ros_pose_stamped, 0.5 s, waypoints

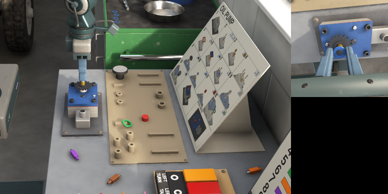R 410 -147 107, 0 0 -100, 0 -100 0, 23. Base. Camera 431 -1311 766, 12 84 -53, 99 -11 5
pose: {position: {x: 0.4097, y: -0.1470, z: 0.1068}, orientation: {x: 1.000, y: -0.001, z: -0.001, w: 0.002}}
gripper: {position: 0.0228}
base: {forward: 0.0000, left: 0.0000, turn_left: 0.000}

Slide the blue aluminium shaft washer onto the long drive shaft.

pose: {position: {x: 0.4094, y: -0.1475, z: 0.0926}, orientation: {x: 1.000, y: -0.002, z: 0.000, w: 0.002}}
gripper: {position: 0.0000}
